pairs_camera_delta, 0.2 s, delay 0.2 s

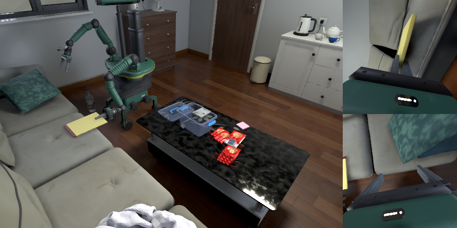R -1057 -441 2147, -32 92 23, -71 -39 59, 110. L -660 46 1929, -73 39 -56, 1 82 57, 8. Base. Camera 1238, 0 -83 -55

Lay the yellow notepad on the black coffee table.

R: position x=+0 y=-1 z=+0 rotation rx=-0.1 ry=+0.0 rz=+0.0 | L: position x=-23 y=-59 z=-11 rotation rx=-1.4 ry=-0.8 rz=+1.2 grip=-8 | base forward=+0 left=+0 turn_left=+0.0
